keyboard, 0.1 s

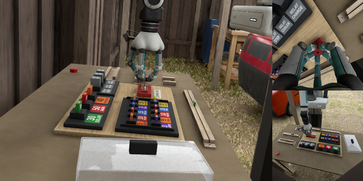R 50 233 1044, 0 100 0, 99 0 -10, 23, tips 0 -18 146, 18 -6 146, 12 17 146, -12 15 146, -17 -5 146. Base. Camera 1153, 2 26 96, 100 -8 0

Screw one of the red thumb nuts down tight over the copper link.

> f2 q1 x15
